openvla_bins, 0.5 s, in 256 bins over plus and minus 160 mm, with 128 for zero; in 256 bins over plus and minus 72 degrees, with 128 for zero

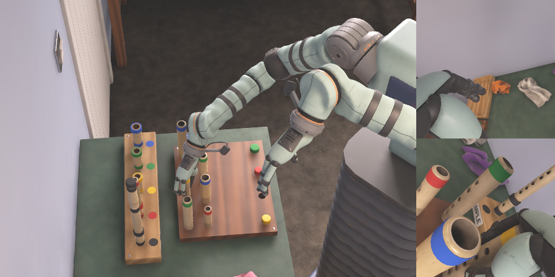R -64 146 1969, -3 68 73, -58 58 -57, 19, tips 13 23 104, 20 54 106, 6 54 105. L 138 69 1336, 1 64 77, 69 -56 46, 81, tips 13 10 103, 18 -89 104, 3 -90 105. Base. Camera 1668, -1 -64 -77

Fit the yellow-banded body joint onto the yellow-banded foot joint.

108 95 95 128 128 128 9 128 131 127 128 127 128 128 127 128 128 128 128 128 128 128 255 128 128 128 128 128 128 128 128 128 128 128 128
